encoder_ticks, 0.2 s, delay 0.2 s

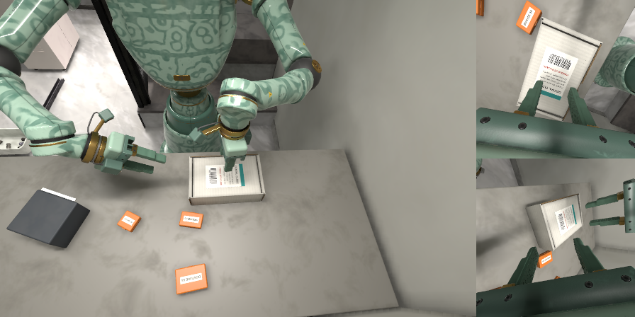R joints 76 36 -73 86 131 -66 -127, 539 -50 156, 0 79 -62, 0 62 79, 60. L joints 71 27 -55 93 114 -133 21, 531 136 151, 8 -9 -99, -99 -14 -7, 43. Torso joints 318. Base. Camera 825 98 685, -48 11 -87, 9 99 8
2913,2460,1213,3023,3536,1294,600,60,2860,2352,1421,3111,3346,537,2289,43,318,0,0,2048

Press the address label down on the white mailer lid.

2913,2460,1213,3024,3536,1294,601,60,2851,2495,1482,3197,3415,556,2306,54,317,0,0,2048
